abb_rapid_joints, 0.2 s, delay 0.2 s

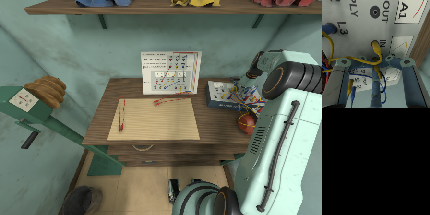R joints 29 43 63 2 55 9, 586 -332 995, 17 -13 -98, 77 -61 21, 7, tips 0 -12 131, 10 5 132, -10 6 131. Torso joints 279. Base. Camera 45 210 1521, 60 -1 -80, -1 -100 0
MoveAbsJ [28.6,43.1,62.8,1.9,55.4,9.4], vmax, fine, tool0;
g_MoveTo 7.3;
Set_thumb [0.0,-11.9,131.4];
Set_index [9.9,5.2,131.9];
Set_middle [-10.4,5.7,131.4];
Set_torso [279.0];
Set_base [0.0,0.0,0.0];

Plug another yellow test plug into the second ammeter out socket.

MoveAbsJ [28.5,40.1,65.2,2.3,55.8,9.6], vmax, fine, tool0;
g_MoveTo 21.7;
Set_thumb [0.0,-18.5,133.1];
Set_index [15.5,8.8,132.3];
Set_middle [-16.0,9.6,132.6];
Set_base [0.1,-0.1,0.0];
